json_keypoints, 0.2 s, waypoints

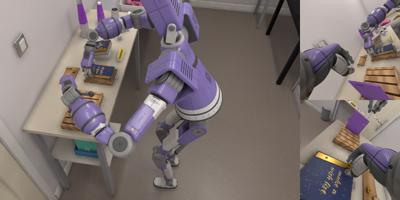R 519 -126 910, 0 0 -100, 15 99 0, 25, tips 15 27 124, 24 66 125, 6 67 126, -10 40 66. L 518 127 1056, 24 -39 -89, -47 75 -46, 13, tips 15 -33 124, 24 -61 125, 7 -61 125, -10 -40 66. Base. Camera 27 939 2012, 8 -64 -77, -99 -15 2
{"right": {"points": [519.3, -125.4, 1029.7, 515.9, -148.0, 909.8, 522.4, -103.9, 909.6], "thumb": [14.8, 26.9, 124.5], "index": [24.1, 66.5, 125.1], "middle": [5.9, 66.6, 125.8], "ring": [-9.9, 40.3, 65.9]}, "left": {"points": [489.0, 173.8, 1162.8, 510.5, 139.8, 1048.6, 526.1, 114.9, 1063.7], "thumb": [14.7, -33.1, 124.0], "index": [24.3, -61.1, 125.4], "middle": [6.5, -61.1, 125.2], "ring": [-9.8, -40.0, 65.8]}, "base": [0.0, 0.0, 0.000]}

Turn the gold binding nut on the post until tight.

{"right": {"points": [519.1, -124.3, 1030.1, 525.8, -142.2, 910.2, 512.9, -107.5, 910.0], "thumb": [14.8, 31.4, 124.5], "index": [24.1, 63.0, 125.1], "middle": [5.9, 61.6, 124.8], "ring": [-9.9, 40.5, 65.7]}, "left": {"points": [489.3, 174.1, 1163.1, 510.7, 140.0, 1048.8, 526.3, 115.1, 1063.9], "thumb": [14.8, -33.4, 124.0], "index": [24.3, -61.2, 125.4], "middle": [6.5, -60.3, 125.2], "ring": [-9.8, -40.1, 65.6]}, "base": [-0.2, 0.0, 0.000]}
